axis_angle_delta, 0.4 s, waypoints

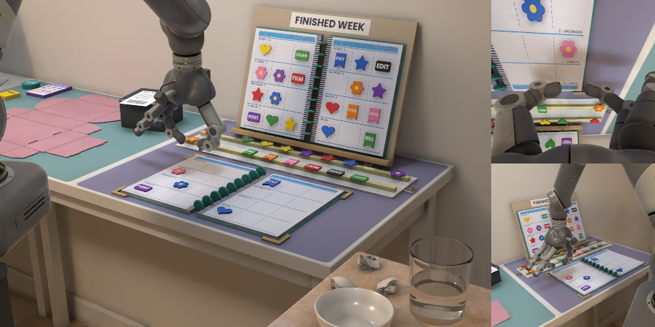R 525 -235 51, 9 3 -100, 41 91 6, 38, tips 0 -32 158, 30 124 157, 0 30 160, -30 125 157. Base. Camera -916 -667 589, 91 20 -36, 21 -98 -2

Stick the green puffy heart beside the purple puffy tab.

position: 10.2 -6.4 0.0; rotation: -0.82 -0.56 -0.08 4.0; gripper: 3.8; thumb: 0.0 0.0 0.0; index: 0.0 0.0 0.0; middle: 0.0 0.0 0.0; ring: 0.0 0.0 0.0
base: 0.0 0.0 0.0
